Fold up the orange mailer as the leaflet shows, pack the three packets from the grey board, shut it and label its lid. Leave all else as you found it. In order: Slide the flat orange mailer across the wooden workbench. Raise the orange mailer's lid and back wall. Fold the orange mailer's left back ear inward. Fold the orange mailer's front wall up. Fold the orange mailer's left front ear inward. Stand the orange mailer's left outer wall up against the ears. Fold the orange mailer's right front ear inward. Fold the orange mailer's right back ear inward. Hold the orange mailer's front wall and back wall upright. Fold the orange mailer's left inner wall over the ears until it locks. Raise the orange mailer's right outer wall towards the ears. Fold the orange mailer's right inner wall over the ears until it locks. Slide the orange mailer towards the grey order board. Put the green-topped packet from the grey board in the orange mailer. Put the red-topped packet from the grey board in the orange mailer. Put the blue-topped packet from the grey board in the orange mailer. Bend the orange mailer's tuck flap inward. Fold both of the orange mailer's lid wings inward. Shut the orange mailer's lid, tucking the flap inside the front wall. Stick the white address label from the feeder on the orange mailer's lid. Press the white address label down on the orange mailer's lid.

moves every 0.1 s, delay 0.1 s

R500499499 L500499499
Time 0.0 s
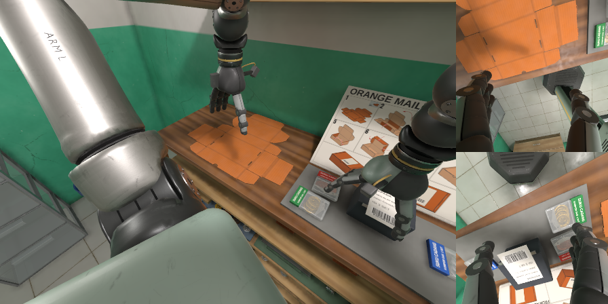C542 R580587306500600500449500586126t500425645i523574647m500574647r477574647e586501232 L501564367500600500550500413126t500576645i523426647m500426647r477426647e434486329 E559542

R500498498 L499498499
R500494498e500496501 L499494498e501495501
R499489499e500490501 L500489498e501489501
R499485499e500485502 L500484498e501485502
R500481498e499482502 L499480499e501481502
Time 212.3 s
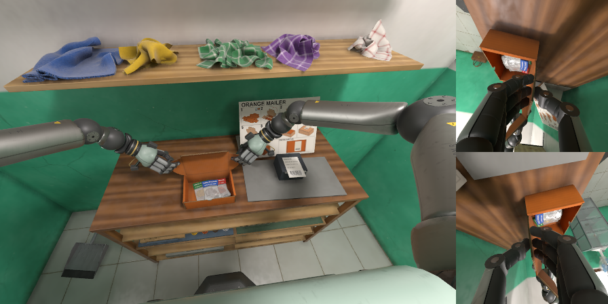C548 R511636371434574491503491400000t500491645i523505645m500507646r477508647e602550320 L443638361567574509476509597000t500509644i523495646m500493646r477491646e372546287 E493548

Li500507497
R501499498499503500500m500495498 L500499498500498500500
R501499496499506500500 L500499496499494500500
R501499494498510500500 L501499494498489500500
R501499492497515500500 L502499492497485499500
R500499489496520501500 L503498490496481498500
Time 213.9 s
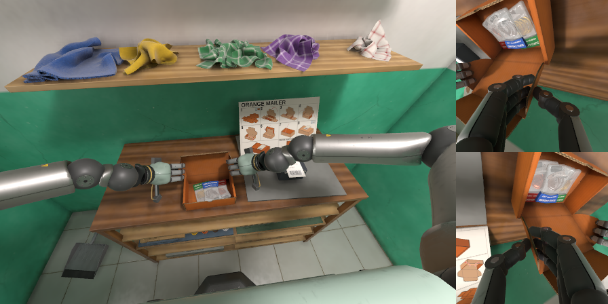C548 R505636360448571548416470454000t500491644i523504645m500507646r477509647e615560311 L451637353537571560407530522000t500509644i523496645m500493646r477490647e362555272 E493548

R488499496499525506500 L513501499500475494500e515510524
R488499497500524505500 L512501500500477495500e518508528
R489500498500521504500 L511501501500479496500
R491499498501516503500 L508501501501483497500t500488495i500506497m500508497r500512495
R494499499501511503500 L506501501501489498500
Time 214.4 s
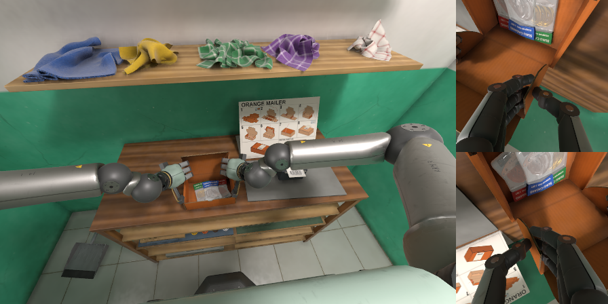C548 R500636359467568565408462493000t500491644i523505646m500507647r477509647e602566319 L456637353515568572410538482000t500508644i523495646m500492646r477490647e370559284 E493548

R496499499501506502500 L504501500500494499500
R498499499
hold
R499498499500500500500 L501500500
Rt500512494i500492495m500493497
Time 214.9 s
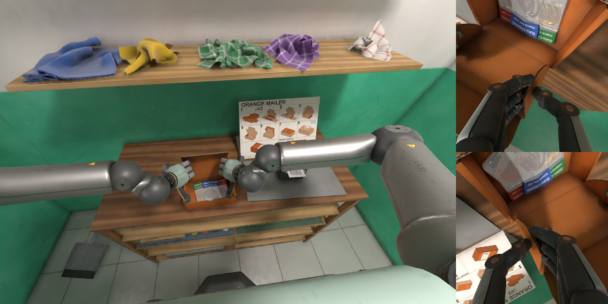C548 R499637359471567568408460500000t500491644i523505646m500508647r477509647e596569321 L457637354509567574412540475000t500508644i523495646m500492646r477490647e374561289 E493548

hold
R499499499
Rt500511495i500492496m500494498r500488494 Lt500490496i500507497r500511495
R503499499500494499500t500505498i500497499m500497499r500494498 L499500499500507501500t500496498i500503498m500504498r500505498
R507499499500485497500t500500501i500500501m500501500r500501500 L495500498499515502500t500501500i500499500m500499500r500499500
R508498500500480497500t500499500i500501500e531483485 L492499498499520503500
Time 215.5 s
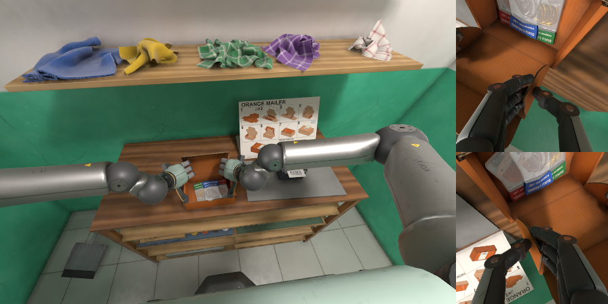C548 R500637359468568566408462494000t500491644i523506646m500508647r477509647e598568321 L456637353513568572410538481000t500509644i523494646m500492647r477490647e373561287 E493548

R509498500500479497500m500501500r500501500e528485485 L491499498500522504500t500501500i500499500m500499500r500499500e482489474
R509499501501479497500t500499500i500501499m500501500r500501500 L491499499501521504500t500501500i500499500m500499500
R509500502501480496500t500499500i500502500m500502500r500502500 L492499500500520504500t500502500i500498500m500498500r500498500
R509500502501482496500t500495499i500506500m500507500r500506500 L492499500500518504500t500506500i500493500m500494500r500494500
R507499503501483497500t500489500i500510501m500510500r500508500 L493499501501517503500t500512501i500489501m500490500r500491500
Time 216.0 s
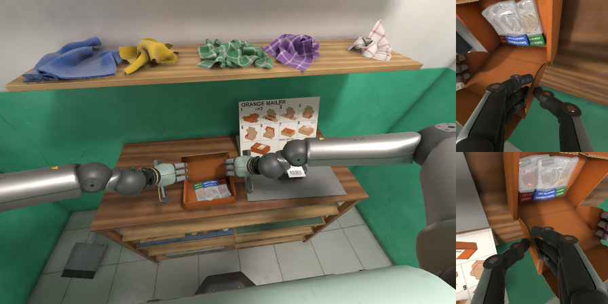C548 R504636360450570551414469459004t500488645i523508646m500510647r477511647e612561313 L452637353534570562406531516004t500511644i523492646m500490647r477487647e364556275 E493548

R506499503501484498500t500484500i500513501m500512500r500511500 L494499501501516503500t500517501i500486501m500488500r500490500
R506499503501485498500t500487500i500511501m500509500 L493499501501515503500t500513501
R507499502501487497500t500494500 L494498500501513503500t500506500
R507497500501489498500t500499500 L494496499500510502500t500501500r500499500
R508493498501493499500 L493492495500507501500t500499500
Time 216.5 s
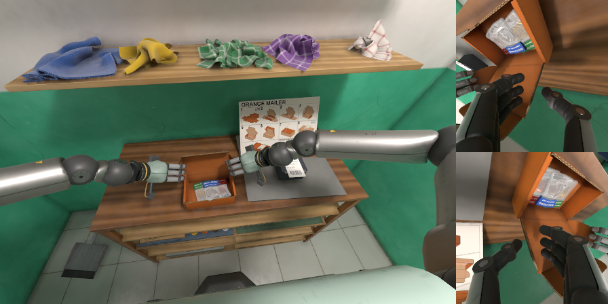C548 R507636361441572537428474436031t500474645i523522647m500522647r477522647e616558309 L449637353547572551413526542031t500526645i523478647m500478647r477477647e362554270 E493548

R511488495e509490493 L491488491500504501500
R516485493498500501500t500501500 L488485489498501499500t500499500
R520485494494501502500 L483485489496498496500e493492483
R524492500487504505500 L477492493490496491500
R529499507480507509500 L471499499483494485500
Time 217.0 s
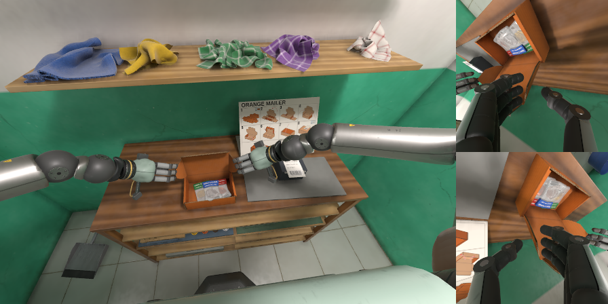C548 R515630360439573531430469436030t500475645i523522647m500523647r477523647e622554304 L441632349551572547416531543030t500525645i523477647m500477647r477477647e358551263 E493548

R524505511476508511500 L474505505479493483500
R512507512477507511500 L486507508480493484500
R500511513476508511500 L497510512480493483500
R490513514474509512500 L505513516479492482500
R485514513475508511500 L508513517480492482500
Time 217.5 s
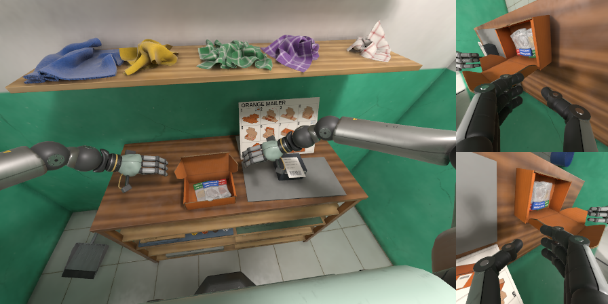C548 R522634366427567509434432469030t500475645i523522647m500523647r477523647e623556303 L433635353568567528428568512030t500525645i523477647m500477647r477477647e359553264 E493548

R486513511478507510500 L509512516482493484500
R485508506485505507500 L512508510487495489500
R482503501493503504500 L517503506494497494500
R481500497498501502500 L519500502498499498500
R482499495 L519499501e506500511
